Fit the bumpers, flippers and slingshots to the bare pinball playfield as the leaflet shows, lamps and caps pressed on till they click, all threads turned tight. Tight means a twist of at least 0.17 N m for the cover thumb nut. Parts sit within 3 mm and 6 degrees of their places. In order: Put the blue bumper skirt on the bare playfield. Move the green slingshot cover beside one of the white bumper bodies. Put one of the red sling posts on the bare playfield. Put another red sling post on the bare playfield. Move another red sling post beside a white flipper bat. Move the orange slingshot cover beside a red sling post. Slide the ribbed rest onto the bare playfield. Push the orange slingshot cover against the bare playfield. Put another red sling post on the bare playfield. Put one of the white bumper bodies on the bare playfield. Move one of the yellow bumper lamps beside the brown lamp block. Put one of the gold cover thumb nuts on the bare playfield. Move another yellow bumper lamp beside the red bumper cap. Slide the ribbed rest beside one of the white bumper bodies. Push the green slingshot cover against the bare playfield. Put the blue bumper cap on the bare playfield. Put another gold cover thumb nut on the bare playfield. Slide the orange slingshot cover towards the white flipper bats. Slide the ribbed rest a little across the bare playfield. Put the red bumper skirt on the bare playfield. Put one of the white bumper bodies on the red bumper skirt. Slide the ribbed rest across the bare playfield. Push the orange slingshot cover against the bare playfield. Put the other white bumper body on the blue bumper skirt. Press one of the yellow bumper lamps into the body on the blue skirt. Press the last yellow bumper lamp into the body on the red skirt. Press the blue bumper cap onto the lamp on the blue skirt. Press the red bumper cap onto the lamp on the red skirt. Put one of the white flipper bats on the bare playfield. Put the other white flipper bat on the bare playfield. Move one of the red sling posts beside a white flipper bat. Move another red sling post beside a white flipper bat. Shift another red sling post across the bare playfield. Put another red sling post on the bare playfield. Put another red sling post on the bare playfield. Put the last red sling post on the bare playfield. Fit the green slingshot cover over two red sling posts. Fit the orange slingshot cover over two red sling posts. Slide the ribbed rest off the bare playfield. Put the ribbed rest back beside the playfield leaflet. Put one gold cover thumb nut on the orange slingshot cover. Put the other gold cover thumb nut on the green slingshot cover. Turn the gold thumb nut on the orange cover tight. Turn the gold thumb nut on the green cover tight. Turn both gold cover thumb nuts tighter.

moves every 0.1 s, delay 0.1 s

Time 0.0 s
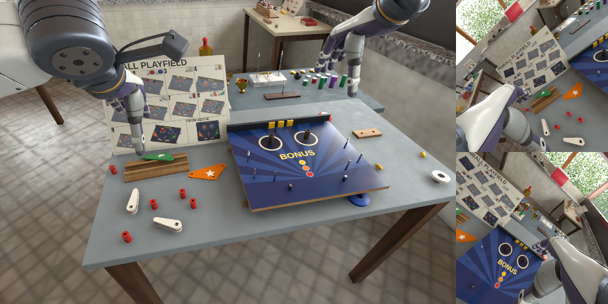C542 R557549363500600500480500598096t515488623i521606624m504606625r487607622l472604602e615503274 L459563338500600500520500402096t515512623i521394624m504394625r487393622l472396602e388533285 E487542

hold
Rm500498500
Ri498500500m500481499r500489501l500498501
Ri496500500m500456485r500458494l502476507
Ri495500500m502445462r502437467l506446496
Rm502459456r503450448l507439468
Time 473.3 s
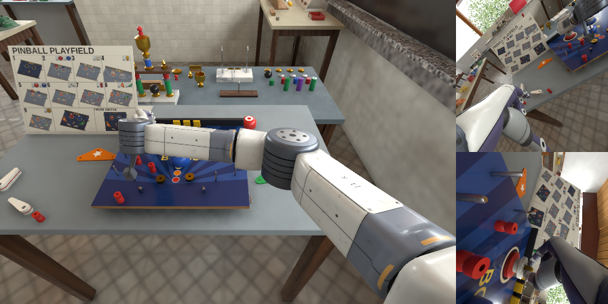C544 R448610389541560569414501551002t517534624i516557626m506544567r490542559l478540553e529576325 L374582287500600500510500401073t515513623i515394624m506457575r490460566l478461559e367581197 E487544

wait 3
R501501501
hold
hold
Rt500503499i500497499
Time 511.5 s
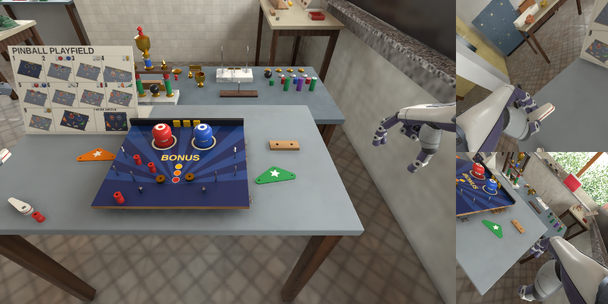C544 R589582334500600500470500595067t515505625i524588626m506588625r490540566l479539560e635532237 L349603355499600500598501480015t515469624i523440625m506438625r490458556l478458551e379583271 E487544

L546493492500532499500e487509474
L552497491500532499500
L557499491500530500500
L558500491499529500500
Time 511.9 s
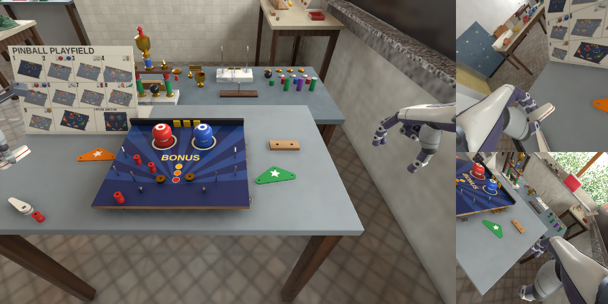C544 R589582334500600500470500595067t515505625i524588626m506588625r490540566l479539560e635532237 L369601351499600501581501442015t515469624i523440625m506438625r490458556l478458551e375587262 E487544

L559501491499528499500
L558501491499528499500
L558501491500528499500
L559501491500529499500e501505497
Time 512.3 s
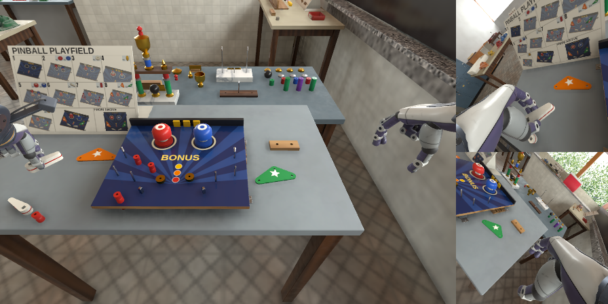C544 R589582334500600500470500595067t515505625i524588626m506588625r490540566l479539560e635532237 L391601347499600500554501416015t515469624i523440625m506438625r490458556l478458551e375591259 E487544

L559501491500528499500e503504500
L558500492500528499500
L558501492500528499500
L558501491499528499500
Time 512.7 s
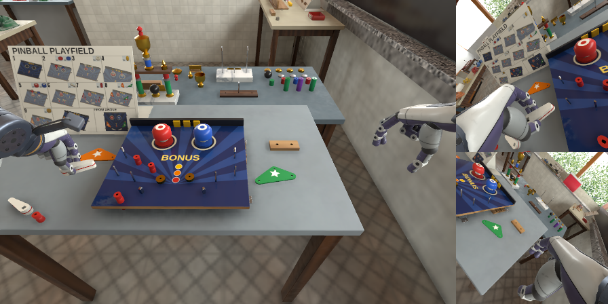C544 R589582334500600500470500595067t515505625i524588626m506588625r490540566l479539560e635532237 L414601344499600501519501402015t515469624i523440625m506438625r490458556l478458551e377593260 E487544

L559501491499527499500
L559500491500527499500
L558500491500528499500
L551506492500525500500t501484495i499509497m499509496r500499499
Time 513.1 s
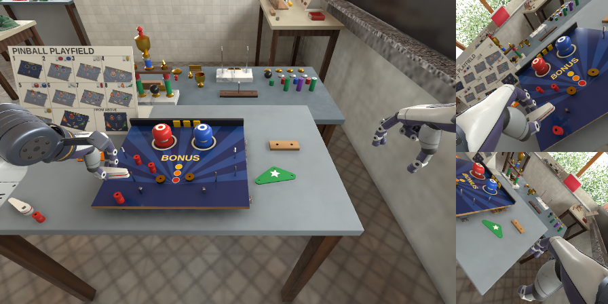C544 R589582334500600500470500595067t515505625i524588626m506588625r490540566l479539560e635532237 L437601339500600500482500402015t515469624i523440625m506438625r490458556l478458551e382595265 E487544

L539517494500519500500
L524525496500511499500
L510525498500505499500
L502517500
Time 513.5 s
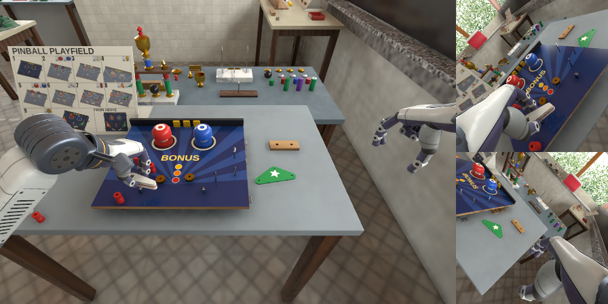C544 R589582334500600500470500595067t515505625i524588626m506588625r490540566l479539560e635532237 L448608338500600500465500406015t515469624i524440625m506438625r490457556l478458551e385600266 E487544

L500509500
hold
L500500500
hold
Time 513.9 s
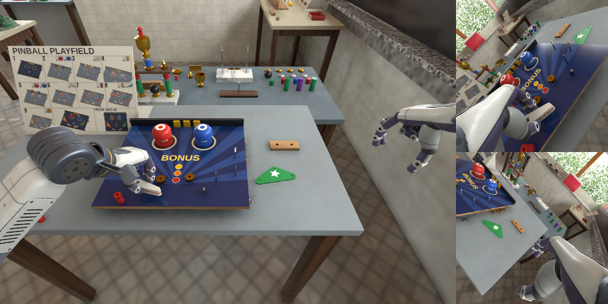C544 R589582334500600500470500595067t515505625i524588626m506588625r490540566l479539560e635532237 L448611338500600500464500407015t515469624i524440625m506438625r490457556l478458551e385601265 E487544

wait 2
L499500500501500500500
L499501501502500500500
L499503501
L500505500
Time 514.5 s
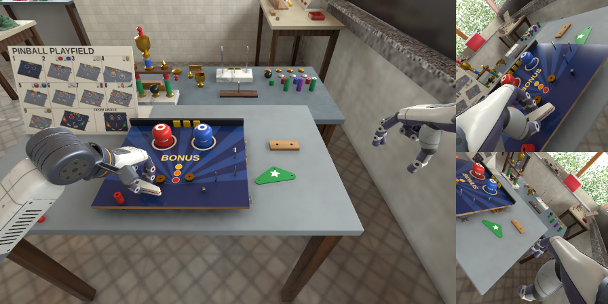C544 R589582334500600500470500595067t515505625i524588626m506588625r490540566l479539560e635532237 L448611338500600502464502407015t515469624i524440625m506438625r490457556l478458551e385601264 E487544

L500507500
L500509500
L500509500
L500510499
